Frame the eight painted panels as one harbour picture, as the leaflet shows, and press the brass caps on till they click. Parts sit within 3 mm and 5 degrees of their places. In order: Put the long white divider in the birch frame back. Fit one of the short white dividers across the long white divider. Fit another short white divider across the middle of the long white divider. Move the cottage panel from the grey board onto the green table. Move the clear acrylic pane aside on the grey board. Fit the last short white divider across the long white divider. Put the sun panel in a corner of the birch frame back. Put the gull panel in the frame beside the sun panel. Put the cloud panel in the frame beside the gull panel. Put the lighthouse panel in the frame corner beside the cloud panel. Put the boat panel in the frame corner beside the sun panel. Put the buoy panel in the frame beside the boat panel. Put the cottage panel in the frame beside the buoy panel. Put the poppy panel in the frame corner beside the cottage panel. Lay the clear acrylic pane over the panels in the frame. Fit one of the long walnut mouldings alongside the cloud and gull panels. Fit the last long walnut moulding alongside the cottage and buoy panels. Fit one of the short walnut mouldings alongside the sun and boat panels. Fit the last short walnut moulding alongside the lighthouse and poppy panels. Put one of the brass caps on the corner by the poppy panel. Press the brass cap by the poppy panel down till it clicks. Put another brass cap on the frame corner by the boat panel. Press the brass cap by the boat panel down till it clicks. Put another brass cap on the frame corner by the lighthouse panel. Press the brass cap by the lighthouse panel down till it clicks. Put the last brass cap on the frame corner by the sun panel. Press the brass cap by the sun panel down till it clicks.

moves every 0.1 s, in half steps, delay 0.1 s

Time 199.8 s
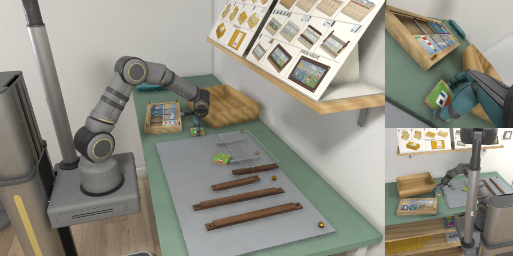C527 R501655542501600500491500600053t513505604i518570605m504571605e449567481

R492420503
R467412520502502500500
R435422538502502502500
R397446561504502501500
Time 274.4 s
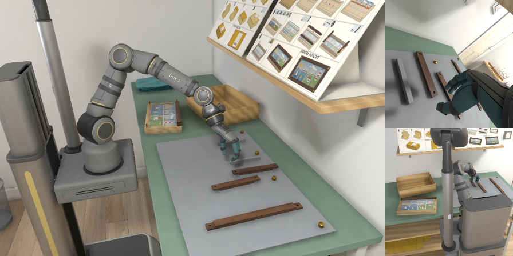C527 R529638458501600500562499422032t512517605i517562605m504561605e441564505

R549500301500546502500
R547502305500544500500
R545504314500542500500
R535516342500534500500
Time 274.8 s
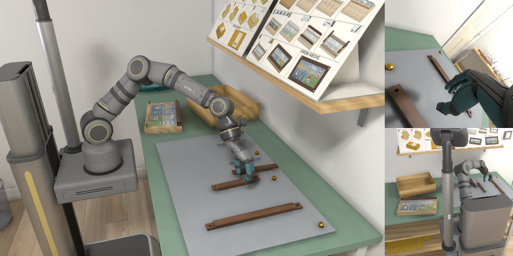C527 R536638429500600500543500410032t512517605i517562605m504561605e458574494

R526540382500526500500
R516556426
R507560460500508498500
R503548483
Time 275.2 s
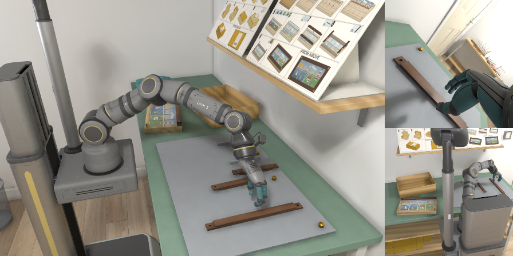C527 R540642409499600500528501404032t512517605i517562605m504561605e468586480

hold
hold
hold
hold
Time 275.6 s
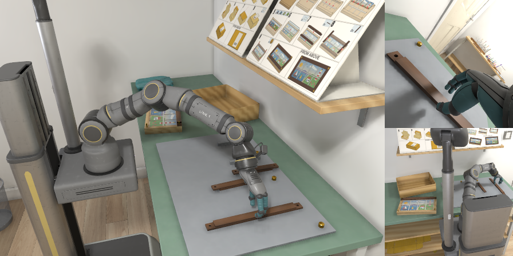C527 R541648407500600500527500404032t512517605i517562605m504561605e469589478

hold
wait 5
R500508500
R498518498498502500500
R498528498
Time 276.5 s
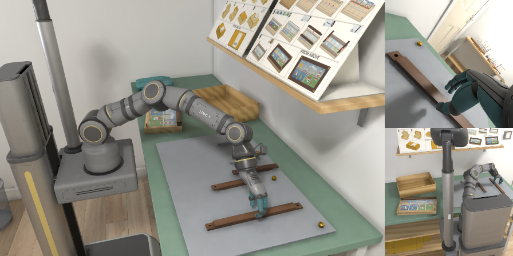C527 R540649407500600500527500404032t512517605i517562605m504561605e469589478

R498530498
R500522500
hold
hold
